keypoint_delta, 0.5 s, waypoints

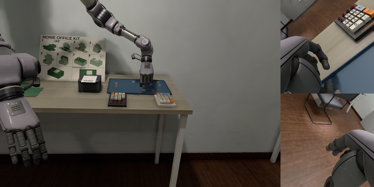R -273 367 473, 0 100 0, 71 0 -71, 96, tips 15 -12 123, 26 105 124, 5 106 125, -16 106 122, -40 102 103. L 40 415 1144, 0 100 1, -1 -1 100, 11, tips 15 -28 108, 23 -65 110, 5 -43 74, -11 -40 66, -27 -38 60. Base. Camera 460, 2 38 93, 100 -6 0

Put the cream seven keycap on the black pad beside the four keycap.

R500500500499500499499500499 L514524520495500495505500505i500500500m500500500r500500500l500500500 B500500500
